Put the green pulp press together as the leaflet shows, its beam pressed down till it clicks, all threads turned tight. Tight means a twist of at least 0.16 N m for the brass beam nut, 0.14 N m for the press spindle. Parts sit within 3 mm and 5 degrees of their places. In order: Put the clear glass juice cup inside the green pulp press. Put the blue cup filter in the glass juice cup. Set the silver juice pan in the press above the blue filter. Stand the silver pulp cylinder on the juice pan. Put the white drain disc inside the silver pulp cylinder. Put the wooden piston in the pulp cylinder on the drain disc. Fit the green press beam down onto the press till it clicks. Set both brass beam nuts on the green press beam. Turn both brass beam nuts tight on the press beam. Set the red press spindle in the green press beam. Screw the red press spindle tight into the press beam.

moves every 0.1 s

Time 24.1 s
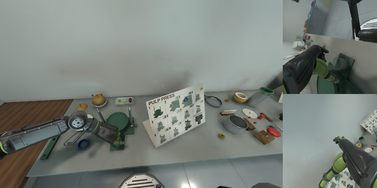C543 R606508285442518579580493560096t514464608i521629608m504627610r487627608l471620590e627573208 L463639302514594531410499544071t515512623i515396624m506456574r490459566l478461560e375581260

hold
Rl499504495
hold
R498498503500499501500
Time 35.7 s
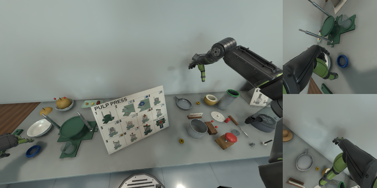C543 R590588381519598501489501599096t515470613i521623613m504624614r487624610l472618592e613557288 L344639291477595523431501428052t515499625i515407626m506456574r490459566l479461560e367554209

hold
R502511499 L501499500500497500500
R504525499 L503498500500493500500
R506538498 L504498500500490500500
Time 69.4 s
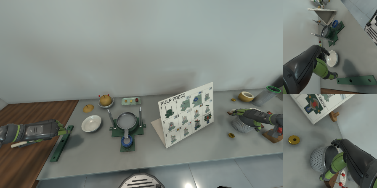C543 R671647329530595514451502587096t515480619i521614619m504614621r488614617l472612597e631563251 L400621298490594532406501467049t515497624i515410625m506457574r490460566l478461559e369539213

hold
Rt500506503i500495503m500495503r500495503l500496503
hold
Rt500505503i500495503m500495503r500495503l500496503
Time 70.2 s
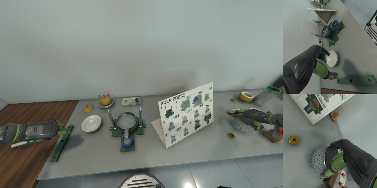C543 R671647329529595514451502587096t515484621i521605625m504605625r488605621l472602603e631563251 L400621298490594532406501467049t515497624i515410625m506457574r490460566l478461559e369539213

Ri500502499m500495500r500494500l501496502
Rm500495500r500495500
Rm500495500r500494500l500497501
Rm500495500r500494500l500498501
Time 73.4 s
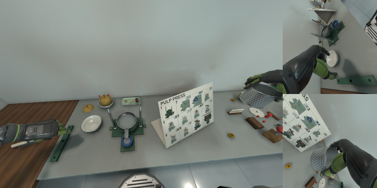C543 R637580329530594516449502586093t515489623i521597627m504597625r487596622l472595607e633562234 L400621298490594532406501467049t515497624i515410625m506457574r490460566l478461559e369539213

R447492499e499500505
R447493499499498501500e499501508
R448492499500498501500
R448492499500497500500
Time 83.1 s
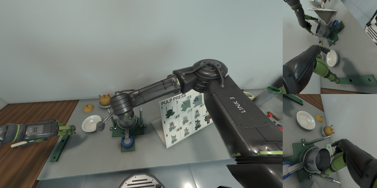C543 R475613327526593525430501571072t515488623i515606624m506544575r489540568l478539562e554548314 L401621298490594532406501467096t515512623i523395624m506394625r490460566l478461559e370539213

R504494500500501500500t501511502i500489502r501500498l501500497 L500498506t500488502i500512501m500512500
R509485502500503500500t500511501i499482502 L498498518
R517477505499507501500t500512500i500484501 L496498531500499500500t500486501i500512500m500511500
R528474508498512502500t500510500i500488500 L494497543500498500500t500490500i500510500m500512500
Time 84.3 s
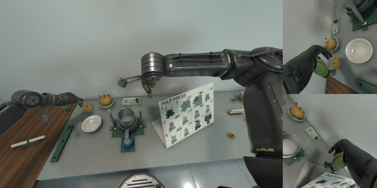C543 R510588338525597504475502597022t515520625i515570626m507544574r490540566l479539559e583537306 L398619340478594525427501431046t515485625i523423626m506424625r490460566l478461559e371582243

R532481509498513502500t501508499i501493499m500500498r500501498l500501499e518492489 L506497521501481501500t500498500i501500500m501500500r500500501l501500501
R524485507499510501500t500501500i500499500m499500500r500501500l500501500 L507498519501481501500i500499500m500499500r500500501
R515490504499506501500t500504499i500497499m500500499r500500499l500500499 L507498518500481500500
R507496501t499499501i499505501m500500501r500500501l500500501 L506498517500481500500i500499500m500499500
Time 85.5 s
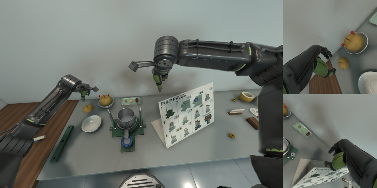C543 R522580341522598497494505600019t515523624i515570626m506544574r490540566l478539560e589534301 L405618364468595498510501400044t515482625i524424625m506424625r490460566l479461560e391593274

L506498513500481500500
L507498513500482501500
L507498514500482501500
L507498514500481500500
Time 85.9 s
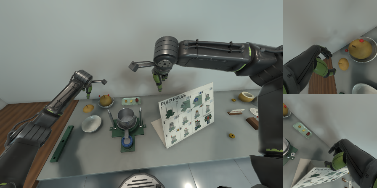C543 R522580341522598497494505600019t515523624i515570626m506544574r490540566l478539560e589534301 L407618369470595489534500406044t515482625i524424625m506424625r490460566l479461560e401592284

L507498514500481500500
L506498514500482500500
L505498512500485500500
L504498509500489501500
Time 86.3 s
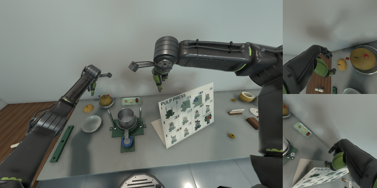C543 R522580341522598497494505600019t515523624i515570626m506544574r490540566l478539560e589534301 L410618376475595480561499421044t515482625i524424625m506424625r490460566l479461560e413587293

L503499505500493501500
L502499501501497500500
hold
hold
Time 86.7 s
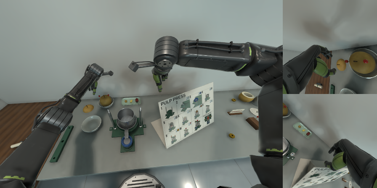C543 R522580341522598497494505600019t515523624i515570626m506544574r490540566l478539560e589534301 L411618377476595479566500425044t515482625i524424625m506424625r490460566l479461560e417586296

hold
hold
hold
L499499498
R500500499
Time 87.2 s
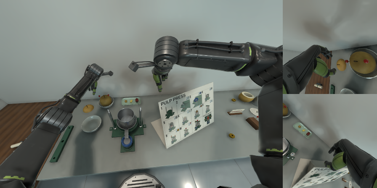C543 R522580341522598497494505600019t515523624i515570626m506544574r490540566l478539560e589534301 L411618377476595479566500425044t515482625i524424625m506424625r490460566l479461560e417586295

hold
R500499499
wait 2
Le496491502
Le492485503
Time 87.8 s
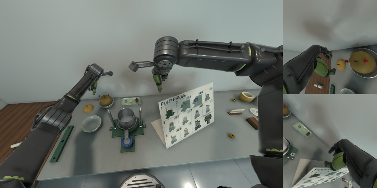C543 R522580341522598497494505600019t515523624i515570626m506544574r490540566l478539560e589534301 L411618377476595479566500425044t515482625i524424625m506424625r490460566l479461560e416585295

Le491483502
Le493483502
Le495483503
Le496483503
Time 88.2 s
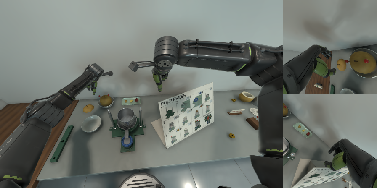C543 R522580341522598497494505600019t515523624i515570626m506544574r490540566l478539560e589534301 L411618377476595479566500425044t515482625i524424625m506424625r490460566l479461560e411578296

Le496480503
Le497481502
L500498499e500484503
Le501482503
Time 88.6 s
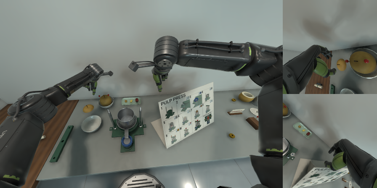C543 R522580341522598497494505600019t515523624i515570626m506544574r490540566l478539560e589534301 L411618377476595479566500425044t515482625i524424625m506424625r490460566l479461560e409569296

hold
Le503493503
hold
hold
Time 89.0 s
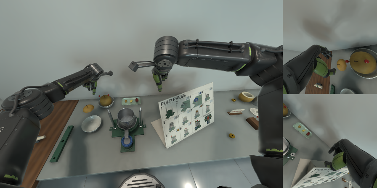C543 R522580341522598497494505600019t515523624i515570626m506544574r490540566l478539560e589534301 L411618377476595479566500425044t515482625i524424625m506424625r490460566l479461560e409565297

hold
hold
B500499500
B500495500
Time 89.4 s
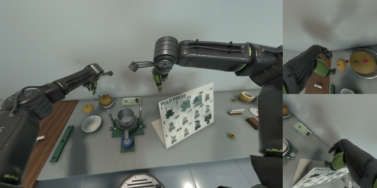C543 R522580341522598497494505600019t515523624i515570626m506544574r490540566l478539560e589534301 L411618377476595479566500425044t515482625i524424625m506424625r490460566l479461560e409565297

B500490500
B500485500
B500481500
B500476500
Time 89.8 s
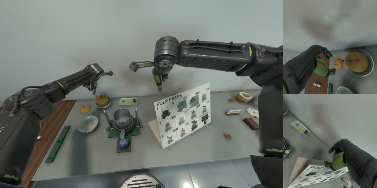C543 R523580341522598497494505600019t515523624i515570626m506544574r490540566l478539560e590534301 L411618377476595479566500425044t515482625i524424625m506424625r490460566l479461560e410565297

B500471500
B500467500
B500464500
B500460500
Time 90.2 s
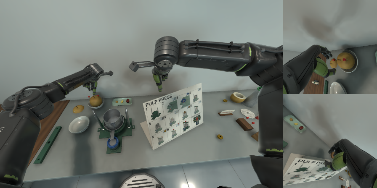C543 R522580341522598497494505600019t515523624i515570626m506544574r490540566l478539560e587534301 L411618377476595479566500425044t515482625i524424625m506424625r490460566l479461560e408565297

B500456500
B500452500
B501449500
B501445500
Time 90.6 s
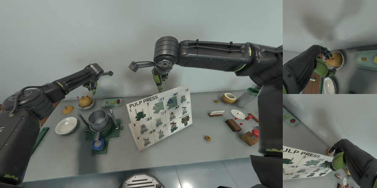C543 R522580341522598497494505600019t515523624i515570626m506544574r490540566l478539560e587534301 L411618377476595479566500425044t515482625i524424625m506424625r490460566l479461560e407565297

B500442500
B500440499
B500439499
L500498498 B500437500
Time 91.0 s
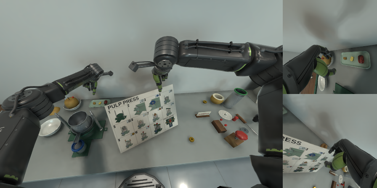C543 R522580341522598497494505600019t515523624i515570626m506544574r490540566l478539560e586534301 L411618377476595479566500425044t515482625i524424625m506424625r490460566l479461560e406565297

B500434500
B500433500
B500433500
B500433500
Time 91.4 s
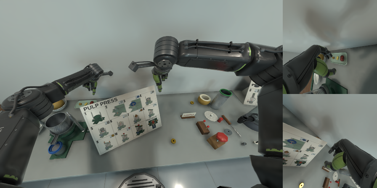C543 R522580341522598497494505600019t515523624i515570626m506544574r490540566l478539560e585534301 L411618377476595479566500425044t515482625i524424625m506424625r490460566l479461560e405565296

B500432500
B500432500
B501432500
B501433500
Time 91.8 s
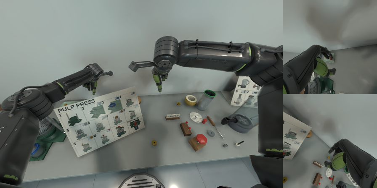C543 R522580341522598497494505600019t515523624i515570626m506544574r490540566l478539560e585534301 L411618377476595479566500425044t515482625i524424625m506424625r490460566l479461560e405565297

B500435500
B500437500
B500438500
B500440500
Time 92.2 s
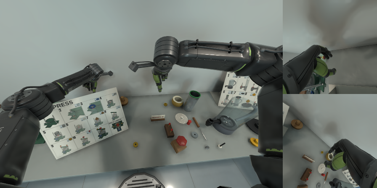C543 R522580341522598497494505600019t515523624i515570626m506544574r490540566l478539560e586534301 L411618377476595479566500425044t515482625i524424625m506424625r490460566l479461560e405565296

B500442500
B500445499
B500448499
B500452500
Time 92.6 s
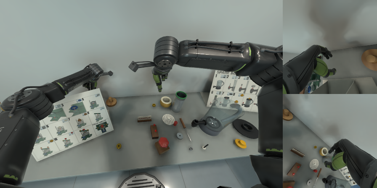C543 R522580341522598497494505600019t515523624i515570626m506544574r490540566l478539560e589534301 L411618377476595479566500425044t515482625i524424625m506424625r490460566l479461560e409565297

B500455501
B500459500
B501463500
B501467500
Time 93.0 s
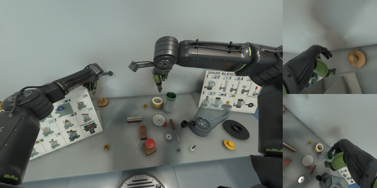C543 R522580341522598497494505600019t515523624i515570626m506544574r490540566l478539560e588534301 L411618377476595479566500425044t515482625i524424625m506424625r490460566l479461560e408565297

B500471500
B500475500
B500480500
B500485500
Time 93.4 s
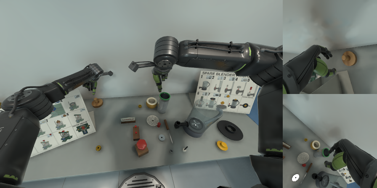C543 R522580341522598497494505600019t515523624i515570626m506544574r490540566l478539560e587534301 L410618377476595479566500425044t515482625i524424625m506424625r490460566l479461560e407565297

B500490500
B500494500
hold
hold
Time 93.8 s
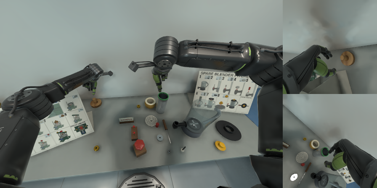C543 R522580341522598497494505600019t515523624i515570626m506544574r490540566l478539560e589534301 L411618377476595479566500425044t515482625i524424625m506424625r490460566l479461560e409565297

hold
hold
hold
hold
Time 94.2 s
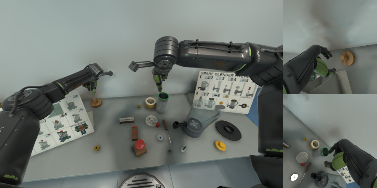C543 R522580341522598497494505600019t515523624i515570626m506544574r490540566l478539560e589534301 L411618377476595479566500425044t515482625i524424625m506424625r490460566l479461560e409565297

R500510499 L495506503500501500500
R498523499 L489514508
R496536500 L486523511500502500500
R495543500 L486527512501503500500
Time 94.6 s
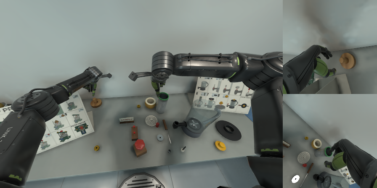C543 R521593341522597497494505600019t515523624i515570626m506544574r490540566l478539560e589539303 L406626382476595479564500423044t515482625i524424625m506424625r490460566l479461560e412569298

R496548500500499500500e495522508 L489525508
R497549499e496523507 L494518503
R498549498e495526507 L499509500
R498549499e496526506
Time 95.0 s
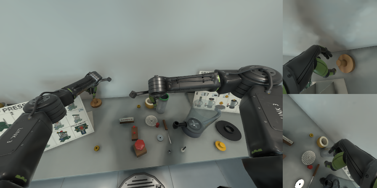C543 R520615341522597497492505600019t515523624i515570626m506544574r490540566l478539560e587550306 L404633384475595480563500422044t515482625i524424625m506424625r490460566l479461560e416573299

R499549500e495527505
R499549499501500500500e495529505
R499547499e494527503 Le504499502
R500544499e494525502
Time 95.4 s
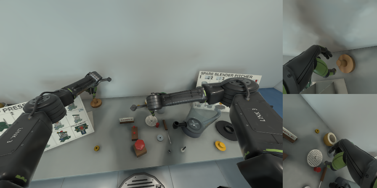C543 R519636341522597498492504600019t515523624i515570626m506544574r490540566l478539560e584561308 L404633384475595480563500422044t515482625i524424625m506424625r490460566l479461560e416573299

R501534499e495520501
R500522499
R500511499
R500503499
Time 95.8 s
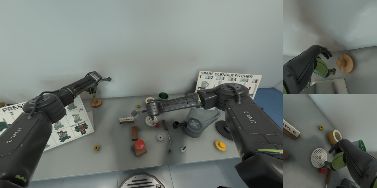C543 R519645341522597498492504600019t515523624i515570626m506544574r490540566l478539560e582568309 L404633384475595480563500422044t515482625i524424625m506424625r490460566l479461560e416573299

hold
hold
R501499499
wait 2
R500499499
R500500499 L500500498
R500507499 L500507499
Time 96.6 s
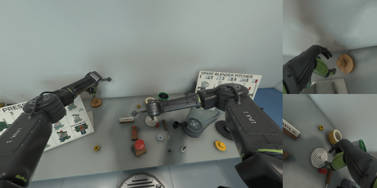C543 R519646341522597498492504600019t515523624i515570626m506544574r490540566l478539560e582568309 L404633384475595480563500422044t515482625i524424625m506424625r490460566l479461560e416573299

R500514499 L500515499
R500518500500499501500 L501520498
R500519500 L500519498
R500517499500500500500 L500517498
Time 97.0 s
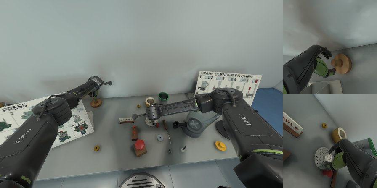C543 R519654341522598498491504599019t515523624i515570626m506544574r490540566l478539560e581573308 L404642384475595480563500422044t515482625i524424625m506424625r490460566l479461560e419577299

R500512498e494506501 L501513499
R501506499 L501507498
R500501499
hold
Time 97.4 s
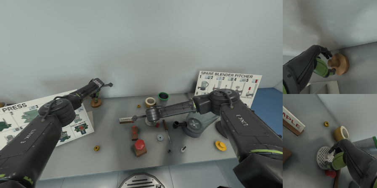C543 R519657341522598498491504600019t515523624i515570626m506544574r490540566l478539560e580574308 L404645384475595480563500422044t515482625i524424625m506424625r490460566l479461560e422580299

Rt500506500i500494500 Lt500494500i500505500m500505500
L500498498
Ri500494500 Li500505500m500505500
Rt500505500i500494500 Lt500495500i500505500m500505500
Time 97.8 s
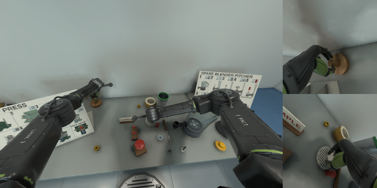C543 R519657341522598498491504600010t515529624i515564626m506544574r490540566l478539560e580574308 L404645384475595480563500422033t515477625i524429625m506429625r490460566l479461560e422580299

Rt500504500i500494500 Lt500495500i500505500m500505500
Rt500504500i501494500 Lt500495500i500505500m500505500
Rt500505500i501493500 Lt500494500i500505500m500505500
Rt500503499i500496499 Lt500497500i500506500m500505500
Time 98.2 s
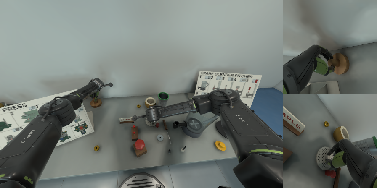C543 R519657341522598498491504600005t515532625i516559627m506544574r490540566l478539560e580574308 L404645384475595480563500422024t515473625i524434626m506434626r490460566l479461560e422579299

Rt501507498i501492497m500500498r500500498l501500498 Lt500496498i500502499m500501499
Rt501512496i502489495m500500497r500500497 Lt501489497i499504498m500504498r500500498l500500498
Ri502489496m500500497l501500497 Lt502482495i499506498m500506497r500500497
Rt501513496i502488496m500500497r500500497 Lt502482495i498508498m499507497r500500497l500500497
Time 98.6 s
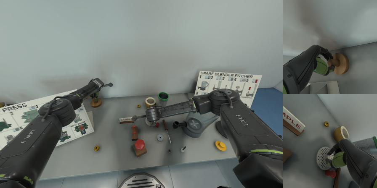C543 R519657341522598498491504600003t515533624i516558626m506544571r490540563l479539557e580574308 L404645384475595480563500422021t515471624i524435625m507435625r490460564l479461558e422580299

Rm500500497r500500497l501500498 Li499509498m499508497r500500497
Rm500500497r500500497l500500498 Lt501483495r500500497l501500498
Rm500500497r500500497l500500498 Li499510497r500500497l501499498
Lr500500497l501499498
Rm500500497r500501497l500501498 Ll500500498
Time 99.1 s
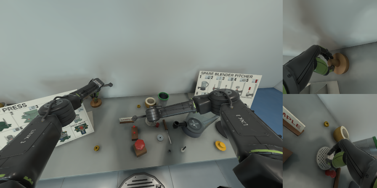C543 R519657341522598498491504600003t515533624i516558626m506544567r491540559l479540554e580574308 L404645384475595480563500422020t515471624i524436625m506435625r490460560l479460555e422580299

Lr500499497l500500498
Rm500500497l500501498
Rm500500497r499501498l500501498 Ll500499498
L501497497
Lr499499499
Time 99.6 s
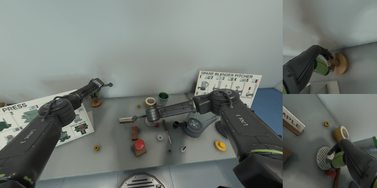C543 R519657341522598498491504600003t515533624i516558626m507544563r490542556l478541551e580574308 L404645384475595480563500422020t515471624i524436625m506435625r490459557l479459552e421579299

Rm500501499r500502499
hold
Lr500498499l500499499
R499497501 L500491498
R497494504 L500480498
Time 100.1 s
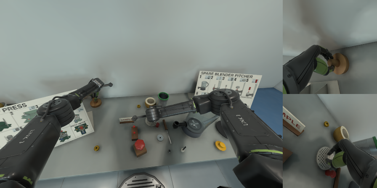C543 R519656342522598498491504600004t515533624i516558626m507545562r490543556l478541551e580574308 L404644384475595480563500422020t515471624i524436625m506435625r490457556l478458551e420579299

R495485505 L500467498
R496474504 L500456498
R495465502500499500500e501480503 L501449498e490474500
R493460502500498500500e500476503 L501447498e493472500
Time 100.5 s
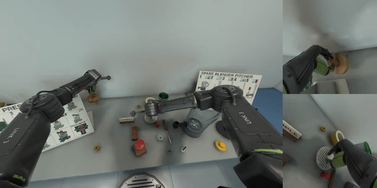C543 R517649343522598498491504600004t515533624i516558626m507545562r490543556l478541551e580569309 L404630384475595481563501422020t515471624i524436625m506435625r490457556l478458551e414570298

R488456504500495500500e497476503 L501446498
R481457505500491500500e493476504 L501447498
R476457505501488500500 L500447498
R474456505501487501500 L500446498
